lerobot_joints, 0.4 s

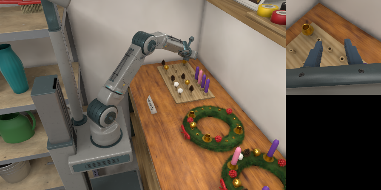R joints -33 44 0 76 45 13 -51, 699 452 170, 56 54 -63, 70 -72 0, 42. Torso joints 504. Base. Camera 85 -814 909, 16 78 -61, 97 -22 -2
{"j1.pos": -32.8, "j2.pos": 43.8, "j3.pos": -0.1, "j4.pos": 76.4, "j5.pos": 44.9, "j6.pos": 12.8, "j7.pos": -51.3, "grip.pos": 38, "t1.pos": 504.2, "forward.pos": 0.0, "left.pos": 0.0, "turn_left.pos": 0.0}

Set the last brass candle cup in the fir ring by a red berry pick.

{"j1.pos": -44.1, "j2.pos": 55.6, "j3.pos": -8.7, "j4.pos": 60.8, "j5.pos": 43.2, "j6.pos": 13.4, "j7.pos": -40.1, "grip.pos": 38, "t1.pos": 504.1, "forward.pos": -0.1, "left.pos": 0.0, "turn_left.pos": 0.0}
